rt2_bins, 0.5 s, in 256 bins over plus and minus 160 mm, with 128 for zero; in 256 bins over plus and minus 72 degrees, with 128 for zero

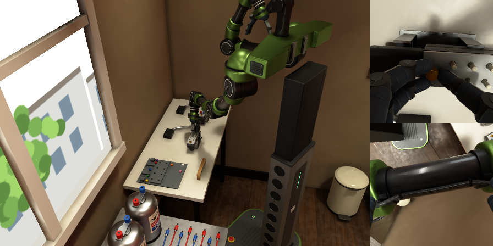R 276 -198 1626, 0 0 -100, 100 0 0, 126, tips 0 -75 146, 12 74 147, -12 74 147. L 580 24 954, 1 -2 -100, -46 89 -2, 6, tips 0 16 145, 12 -7 146, -12 -7 147. Base. Camera -663 1274 2261, 60 -56 -58, -71 -70 -5

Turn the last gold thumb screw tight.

0 128 128 128 128 128 128 0 128 128 128 128 128 128 128 128 128 127 127 128 127 127 66 255 128 126 127 128 131 127 128 130 127 128 128 128
